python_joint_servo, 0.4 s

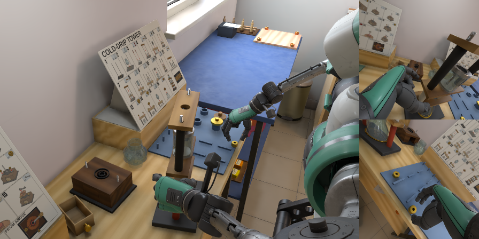R joints 83 100 -111 132 48 -30 30, 356 -311 832, 0 -1 -100, 94 35 0, 35, tips 15 22 124, 24 72 126, 6 72 125, -10 40 66, -22 39 59. L joints -16 115 -9 142 142 25 18, 411 145 984, 21 -82 -53, -97 -24 0, 48, tips 15 -3 125, 15 -90 125, 6 -44 75, -10 -40 66, -21 -39 60. Torso joints 266. Base. Camera 186 704 1565, 31 -78 -55, -92 -40 4
right.servo_j([1.456, 1.745, -1.941, 2.307, 0.832, -0.527, 0.529])
right.gripper.move(0.035)
right.move_thumb(0.015, 0.022, 0.124)
right.move_index(0.024, 0.072, 0.126)
right.move_middle(0.006, 0.072, 0.125)
right.move_ring(-0.010, 0.040, 0.066)
right.move_little(-0.022, 0.039, 0.059)
left.servo_j([-0.287, 2.003, -0.165, 2.471, 2.479, 0.431, 0.322])
left.gripper.move(0.048)
left.move_thumb(0.015, -0.003, 0.125)
left.move_index(0.015, -0.090, 0.125)
left.move_middle(0.006, -0.044, 0.075)
left.move_ring(-0.010, -0.040, 0.066)
left.move_little(-0.021, -0.039, 0.060)
torso.move(0.266)
base.move(0.000, 0.000, 0.000)

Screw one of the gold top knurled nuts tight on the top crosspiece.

right.servo_j([1.442, 1.715, -1.973, 2.280, 0.757, -0.496, 0.591])
right.gripper.move(0.036)
right.move_thumb(0.015, 0.021, 0.125)
right.move_middle(0.006, 0.072, 0.126)
right.move_ring(-0.010, 0.040, 0.065)
right.move_little(-0.021, 0.039, 0.060)
left.gripper.move(0.049)
left.move_middle(0.007, -0.044, 0.074)
left.move_little(-0.020, -0.039, 0.060)
